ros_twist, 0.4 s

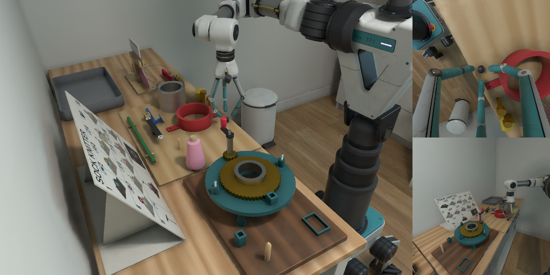R 306 -359 50, 0 0 -100, 50 -86 0, 36, tips 0 -24 200, 21 13 200, -21 12 200. Base. Camera 863 452 648, -41 -70 -58, -85 53 -5

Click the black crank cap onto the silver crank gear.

twist: {linear: {x: 0.000, y: 0.002, z: -0.069}, angular: {x: 0.00, y: 0.00, z: 0.00}}
gripper: {position: 0.036}
thumb: {thumb_x: 0.000, thumb_y: 0.000, thumb_z: 0.000}
index: {index_x: 0.000, index_y: 0.000, index_z: 0.000}
middle: {middle_x: 0.000, middle_y: 0.000, middle_z: 0.000}
cmd_vel: {linear: {x: 0.000, y: 0.000}, angular: {z: 0.000}}
